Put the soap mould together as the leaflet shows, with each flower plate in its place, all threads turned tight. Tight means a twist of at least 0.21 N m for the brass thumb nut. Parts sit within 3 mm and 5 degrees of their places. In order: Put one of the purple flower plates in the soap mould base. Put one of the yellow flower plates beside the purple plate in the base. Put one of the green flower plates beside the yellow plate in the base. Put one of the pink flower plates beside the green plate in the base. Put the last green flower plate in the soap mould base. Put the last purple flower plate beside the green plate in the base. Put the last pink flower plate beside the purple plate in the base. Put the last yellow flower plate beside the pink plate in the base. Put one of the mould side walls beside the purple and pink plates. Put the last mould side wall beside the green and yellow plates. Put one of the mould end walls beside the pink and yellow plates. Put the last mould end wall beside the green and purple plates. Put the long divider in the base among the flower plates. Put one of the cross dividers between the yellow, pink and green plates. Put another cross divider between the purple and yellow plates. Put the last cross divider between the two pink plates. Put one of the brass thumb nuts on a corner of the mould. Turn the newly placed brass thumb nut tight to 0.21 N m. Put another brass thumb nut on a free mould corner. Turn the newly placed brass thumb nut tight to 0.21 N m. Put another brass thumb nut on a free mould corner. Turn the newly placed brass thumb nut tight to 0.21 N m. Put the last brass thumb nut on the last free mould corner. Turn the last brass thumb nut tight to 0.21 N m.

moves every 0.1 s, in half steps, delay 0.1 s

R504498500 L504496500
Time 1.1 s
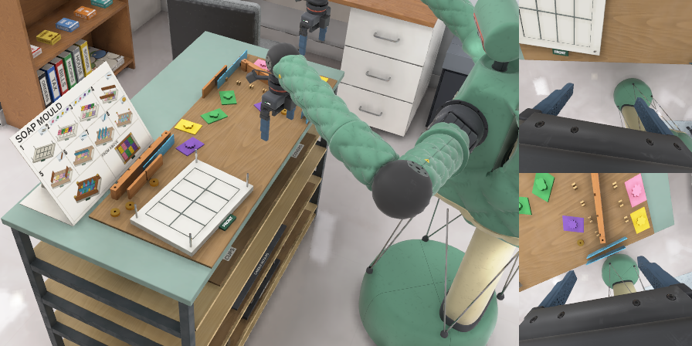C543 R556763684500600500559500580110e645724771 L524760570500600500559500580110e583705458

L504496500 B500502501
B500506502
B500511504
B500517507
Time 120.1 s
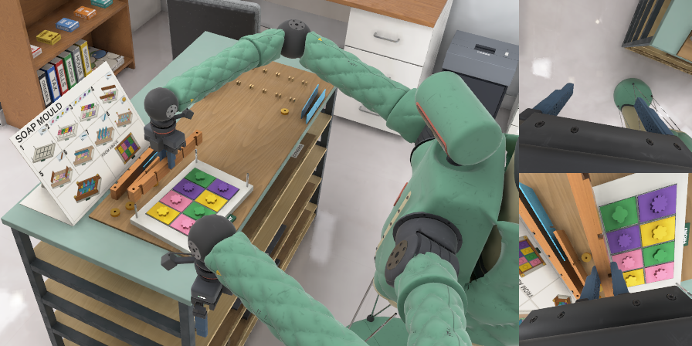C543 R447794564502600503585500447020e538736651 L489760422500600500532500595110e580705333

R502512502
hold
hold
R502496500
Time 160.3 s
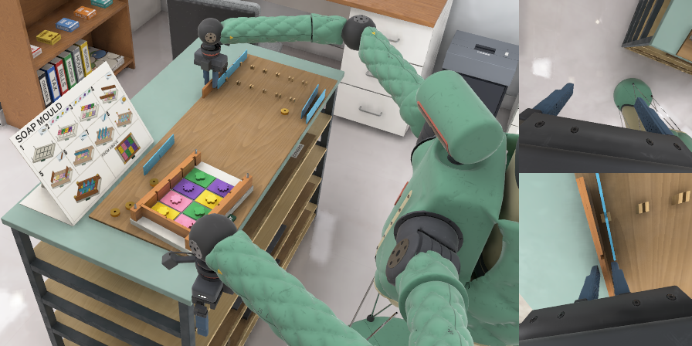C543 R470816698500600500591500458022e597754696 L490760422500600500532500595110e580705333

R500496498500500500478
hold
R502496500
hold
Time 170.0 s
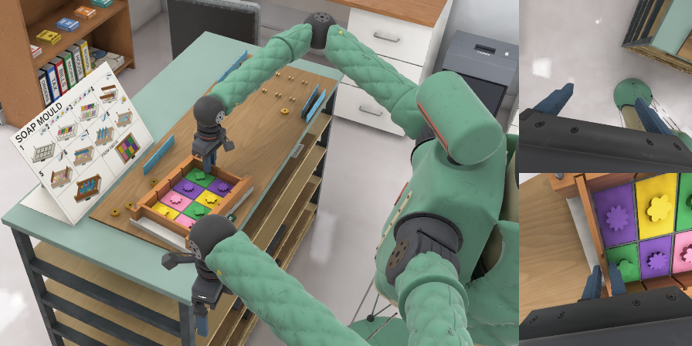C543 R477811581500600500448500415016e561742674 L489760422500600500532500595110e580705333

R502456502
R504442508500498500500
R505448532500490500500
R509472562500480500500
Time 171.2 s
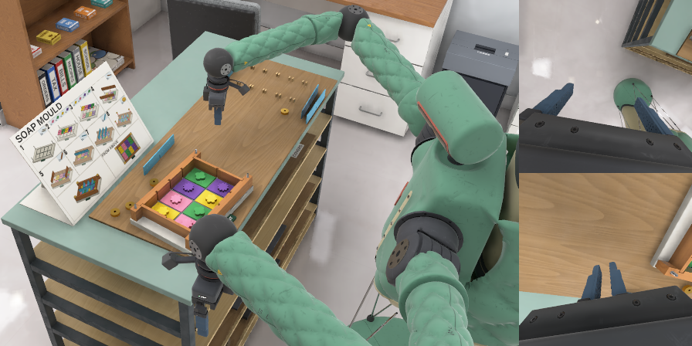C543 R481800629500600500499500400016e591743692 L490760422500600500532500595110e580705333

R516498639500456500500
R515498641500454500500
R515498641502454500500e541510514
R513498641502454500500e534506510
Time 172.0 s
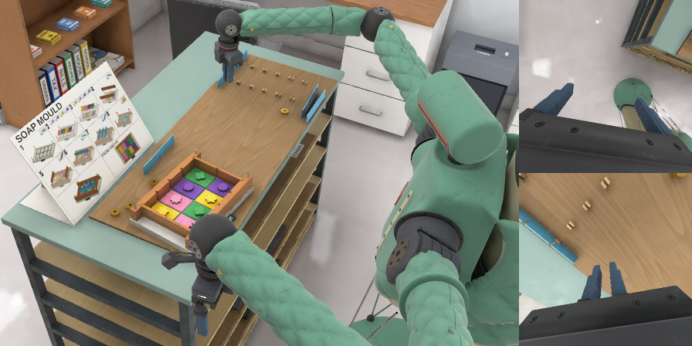C543 R487800688500600500560500420016e613748700 L489760422500600500532500595110e580705333

R516496639502454500500e500504500
R514496637502456500500
R512496619502460500500
R511500601502466500500
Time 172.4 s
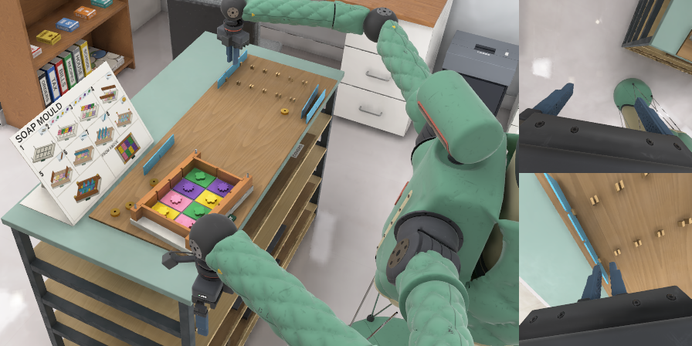C543 R489800716500600499582499443016e615749700 L490760422500600500532500595110e580705333

R507512562502478502500
R503524528
R502530506
R500524500
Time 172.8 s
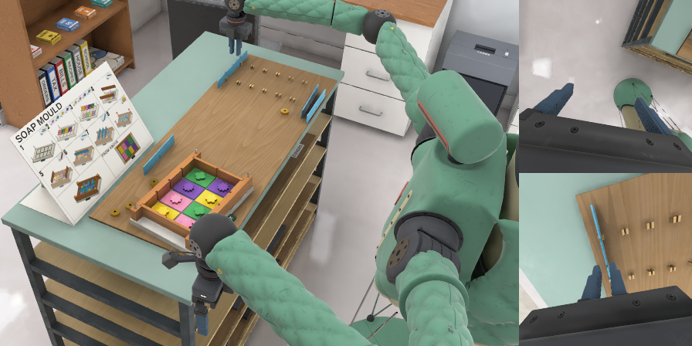C543 R491803731500600500590500457016e614751700 L490760422500600500532500595110e580705333

R500512498500500500500
hold
hold
R502496498
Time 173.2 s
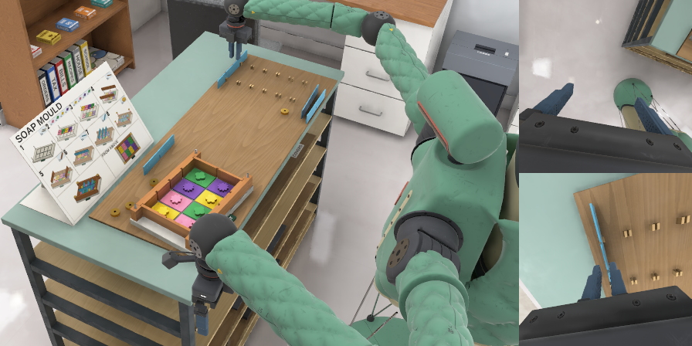C543 R491807731500600500591500457016e614752700 L490760422500600500532500595110e580705333

hold
hold
R500496496
R500496494
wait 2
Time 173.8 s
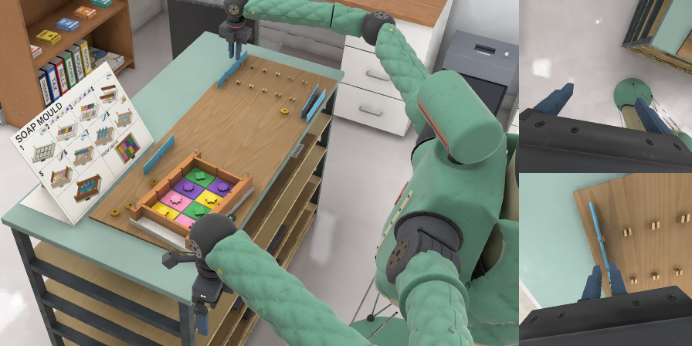C543 R491807731500600500590500457016e614752700 L490760422500600500532500595110e580705333

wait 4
R502500498
R502504496
R502516496
R502526498
R502532498
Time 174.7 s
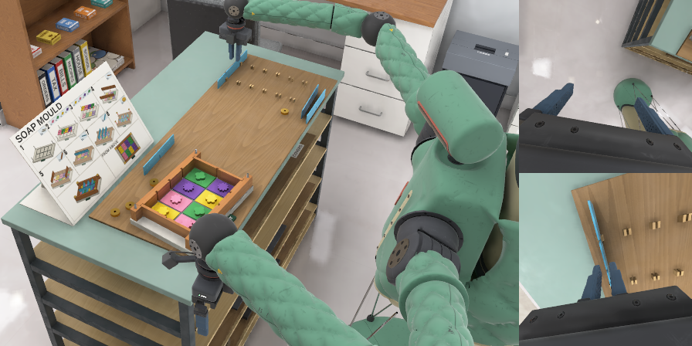C543 R491809730500600500590500457016e614753701 L490760422500600500532500595110e580705333

R502530498
R502522498
R502510498
hold
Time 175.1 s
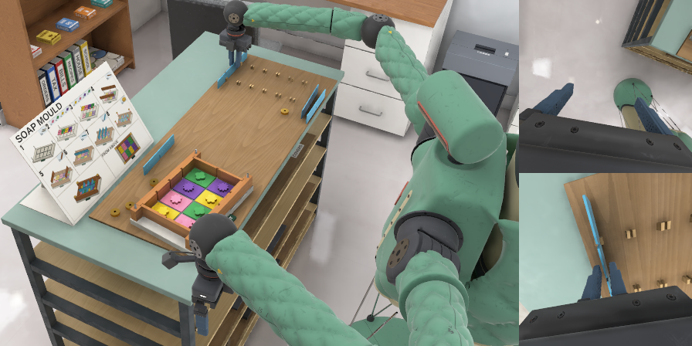C543 R491815731500600500590500457016e614755701 L490760422500600500532500595110e580705333

hold
hold
R500496500500500500484
hold
hold
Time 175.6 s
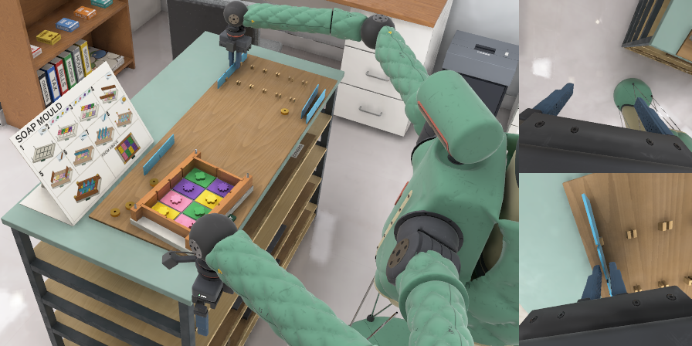C543 R491816731500600500590500457016e614756701 L490760422500600500532500595110e580705333

hold
hold
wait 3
R502490498e486494497
R502476498e486490497
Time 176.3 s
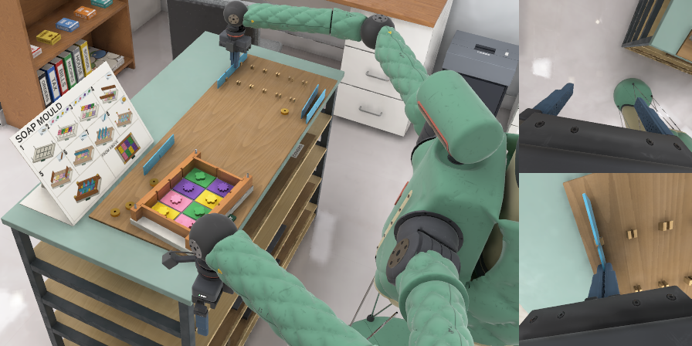C543 R491816731500600500590500457002e614756701 L490760422500600500532500595110e580705333

R502448496e486482497
R502424490
R497410468502500500500
R495414440
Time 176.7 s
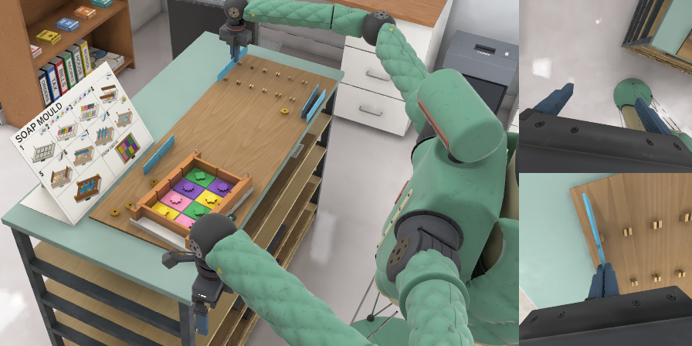C543 R491807730500600500590500457002e614752701 L490760422500600500532500595110e580705333

R488438403
R486464377500502500500e482486495
R484484363500504498500e480488493
R486492363e476494493
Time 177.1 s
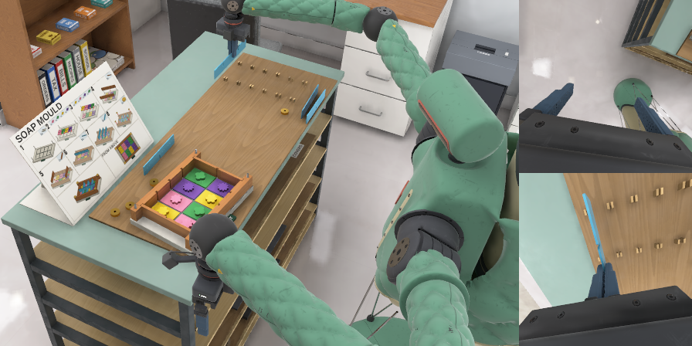C543 R488795712500600501590501457002e614748700 L490760422500600500532500595110e580705333

R485498359498502500500e470498493
R485498357498502500500e462496490
R486498361500504500500e453490486
R485498359e447492484
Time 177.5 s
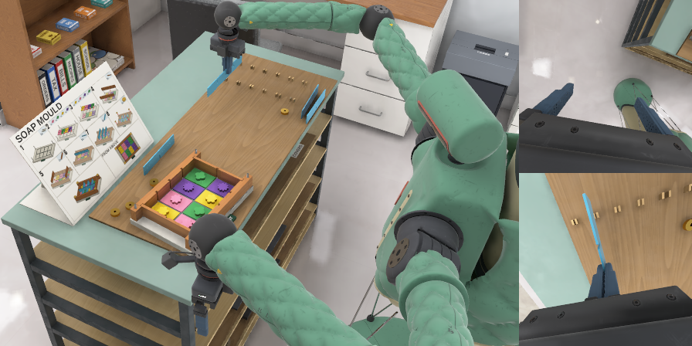C543 R485794683500600501589500455002e610746699 L489760422500600500532500595110e580705333

R484498361e441492481
R485496359498502500500e437490479
R486500363e431492475
R484498361500504500500e425492470
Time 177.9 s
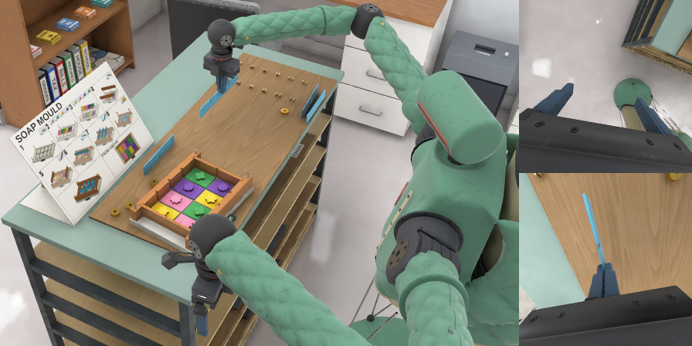C543 R481794654501600502589500454002e600744696 L489760422500600500532500595110e580705333

R484498363e421490466
R485496359500502500500e416486460
R487498359498502500500e414490456
R486498361e412494452
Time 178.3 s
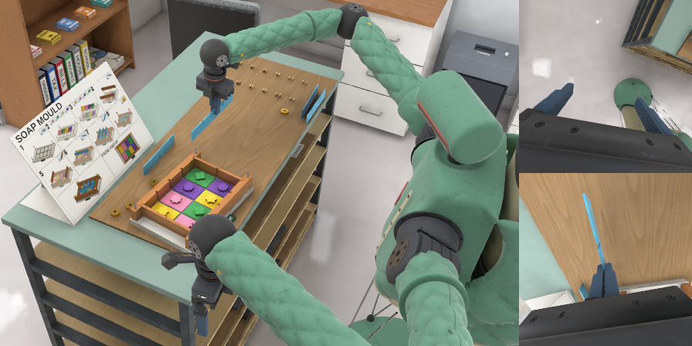C543 R478794626501600502588500452002e586741689 L489760422500600500532500595110e580705333

R486498363500502500500e412492448
R486496361500504500500e405490438
R485496359e405488432
R484498361500502500500e407490428
